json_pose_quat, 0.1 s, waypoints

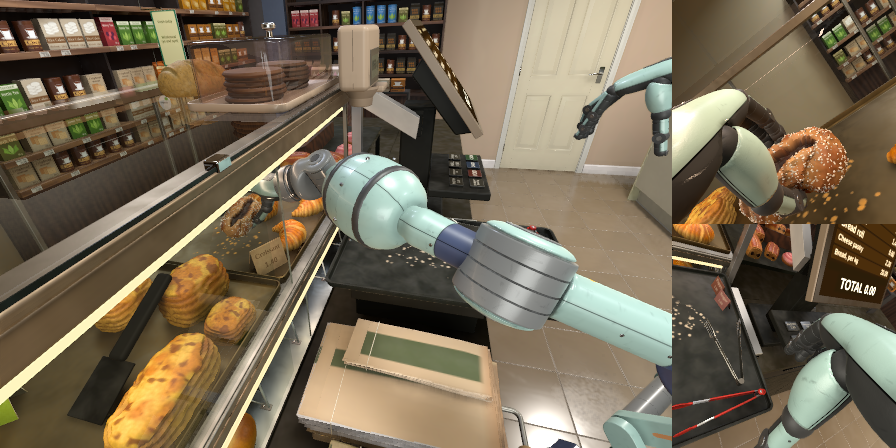R 379 67 1262, 0 0 -100, 100 0 0, 96, tips 15 -12 123, 21 106 124, 4 106 125, -13 107 122. L 742 636 1130, 40 38 -84, -62 -56 -55, 46, tips 15 -15 125, 21 -76 126, 4 -77 125, -13 -72 122. Camera 122 749 1444, 76 -41 -50, -49 -87 -4
{"right": {"position": [0.379, 0.067, 1.262], "rotation": [0.001, 0.708, 0.707, -0.001], "gripper": 0.096, "thumb": [0.015, -0.012, 0.123], "index": [0.021, 0.106, 0.124], "middle": [0.004, 0.106, 0.125], "ring": [-0.013, 0.107, 0.122]}, "left": {"position": [0.742, 0.636, 1.130], "rotation": [0.265, -0.877, 0.384, -0.111], "gripper": 0.046, "thumb": [0.015, -0.015, 0.125], "index": [0.021, -0.076, 0.126], "middle": [0.004, -0.077, 0.125], "ring": [-0.013, -0.072, 0.122]}}

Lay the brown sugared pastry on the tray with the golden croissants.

{"right": {"position": [0.378, 0.068, 1.263]}, "left": {"position": [0.759, 0.649, 1.104], "rotation": [0.236, -0.870, 0.418, -0.112], "gripper": 0.041, "thumb": [0.015, -0.018, 0.124], "index": [0.021, -0.075, 0.125], "middle": [0.004, -0.076, 0.125]}}
